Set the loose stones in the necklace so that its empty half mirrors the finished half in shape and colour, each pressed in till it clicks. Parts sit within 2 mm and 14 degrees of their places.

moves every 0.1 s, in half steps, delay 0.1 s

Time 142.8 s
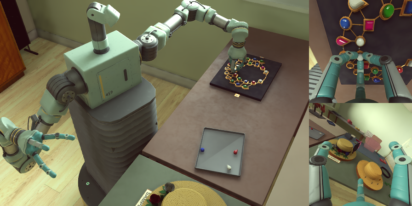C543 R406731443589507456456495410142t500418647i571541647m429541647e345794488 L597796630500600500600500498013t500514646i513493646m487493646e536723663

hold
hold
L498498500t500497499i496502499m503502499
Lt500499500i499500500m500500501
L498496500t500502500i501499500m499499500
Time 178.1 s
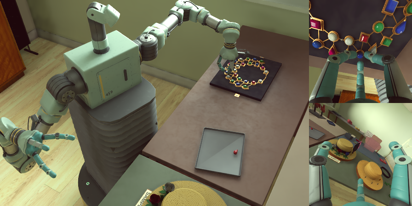C543 R406731443589507456456495410142t500418647i571541647m429541647e345794488 L585793626500600500524500403022t500519646i516490646m483490647e529725668

hold
hold
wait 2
L498498500t500497500i497501500m504502500
L498500500t500496500i496502500
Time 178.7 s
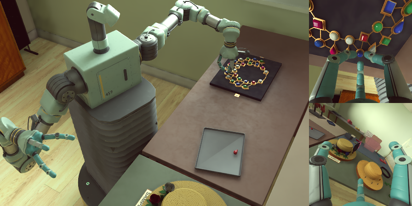C543 R406731443589507456456495410142t500418647i571541647m429541647e345794488 L585792627500600500524500403023t500519646i517490646m483490647e529725668

Lt500496500m504503500
L498500500t500496500i496502500m504503500
L498500502t500496500i496502500m504503500
L498502502t500496500i496502500m505503500
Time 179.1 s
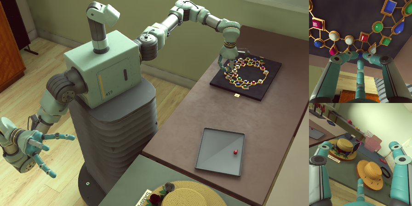C543 R406731443589507456456495410142t500418647i571541647m429541647e345794488 L585793626500600500524500403012t500514646i513493646m488493647e529725668

L498502502t500496500i496502500m505503500
L498504500t500496500i496502500m505503500
L498510500t500496500i496502500m505503499
L498518500500502500500t500496500i496503500
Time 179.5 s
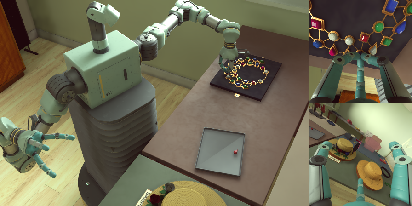C543 R406731443589507456456495410142t500418647i571541647m429541647e345794488 L585794627500600500524500403002t500509646i509495647m493496647e529725668

L500524500t500496500i499501500m502501499
L500528500t500495497i491505495m510505495
L500528500
hold
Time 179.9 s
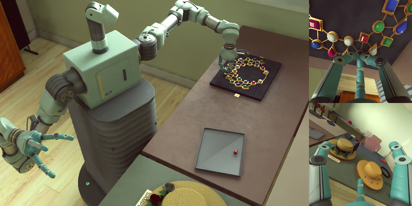C543 R405732442589507456456495410142t500418647i571541647m429541647e345794488 L585795626501600500523500403002t500507647i509494648m492495648e530725667

L500526502500500502500
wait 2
L500512502t500497499i493504497m507505497
L500498502t500499500i498502499m503502499
L500494500t500501500i501500500m499499500
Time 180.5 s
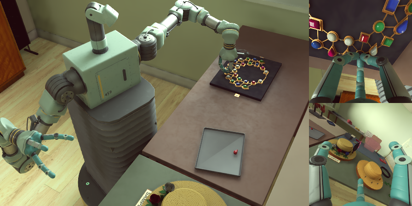C543 R406732443589507455456495410142t500418647i571541647m429541647e345794488 L585795627501600500523500403002t500508646i510494647m492495647e530725667

L500490498i501499500
L499484494498496500500
L499476486500494500500
L495472466500486500500t500501500i499500500m499499500
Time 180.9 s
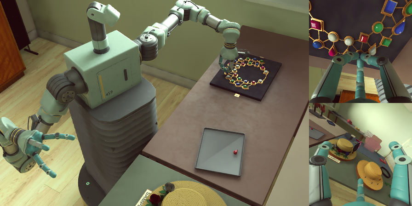C543 R406731443589507455456495410142t500418647i571541647m429541647e345794488 L586793626500600500524500403004t500508646i510493647m491494647e530724667

L493474440500480500500i499501500m499500500e527508484
L490478413500476500500t500501501e542514472
L490482390500474500500i499501499m500501499
L489488376500474500500
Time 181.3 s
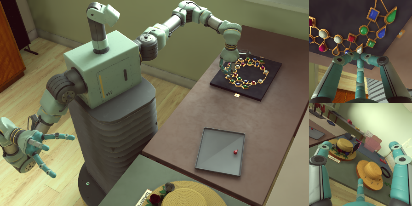C543 R406731443589507455456495410142t500418647i571541647m429541647e345794488 L585789614500600500536500407005t500510646i510494647m491494647e534725665

L487494371500472500500t500501500
L486498369500474500500
L486498369500472498500
L486498369498474498500
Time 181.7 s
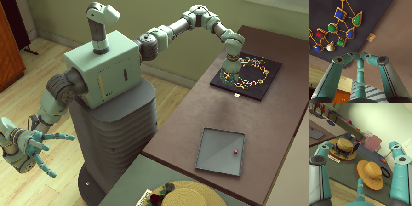C543 R406731443589507455456495410142t500418647i571541647m429541647e345794488 L583788591500600501551501414004t500510647i509495646m491495646e547726654

L486496369498472500500
L487496371498474500500
L489496371500472500500
L487498371500474500500e558500386
